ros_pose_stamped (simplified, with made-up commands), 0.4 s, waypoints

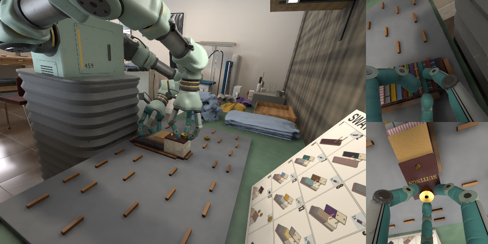R 483 12 96, 0 0 -100, 72 69 0, 32, tips 0 -24 147, 20 12 147, -21 12 147. L 302 16 50, 0 -75 -66, -99 -9 9, 9, tips 0 0 146, 16 -10 109, -16 -9 108. Base. Camera 693 -481 330, -39 86 -34, 90 44 8
right_pose: {position: {x: 0.4831, y: 0.0123, z: 0.0965}, orientation: {x: 0.391, y: 0.920, z: -0.001, w: 0.003}}
right_gripper: {position: 0.0319}
right_thumb: {thumb_x: 0.0000, thumb_y: -0.0244, thumb_z: 0.1469}
right_index: {index_x: 0.0205, index_y: 0.0119, index_z: 0.1468}
right_middle: {middle_x: -0.0207, middle_y: 0.0119, middle_z: 0.1466}
left_pose: {position: {x: 0.3020, y: 0.0164, z: 0.0498}, orientation: {x: 0.683, y: -0.601, z: 0.276, w: 0.309}}
left_gripper: {position: 0.0093}
left_thumb: {thumb_x: 0.0000, thumb_y: -0.0001, thumb_z: 0.1461}
left_index: {index_x: 0.0162, index_y: -0.0099, index_z: 0.1087}
left_middle: {middle_x: -0.0163, middle_y: -0.0093, middle_z: 0.1081}
base: {forward: 0.0000, left: 0.0000, turn_left: 0.000}

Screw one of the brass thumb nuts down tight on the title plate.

right_pose: {position: {x: 0.4834, y: 0.0122, z: 0.0962}, orientation: {x: 0.413, y: 0.911, z: -0.002, w: 0.003}}
right_gripper: {position: 0.0211}
right_thumb: {thumb_x: 0.0000, thumb_y: -0.0179, thumb_z: 0.1470}
right_index: {index_x: 0.0160, index_y: 0.0094, index_z: 0.1468}
right_middle: {middle_x: -0.0167, middle_y: 0.0099, middle_z: 0.1466}
left_pose: {position: {x: 0.3022, y: 0.0177, z: 0.0394}, orientation: {x: 0.689, y: -0.600, z: 0.266, w: 0.306}}
left_gripper: {position: 0.0131}
left_thumb: {thumb_x: 0.0000, thumb_y: 0.0053, thumb_z: 0.1498}
left_index: {index_x: 0.0163, index_y: -0.0092, index_z: 0.1091}
left_middle: {middle_x: -0.0161, middle_y: -0.0093, middle_z: 0.1082}
base: {forward: 0.0002, left: 0.0001, turn_left: 0.000}
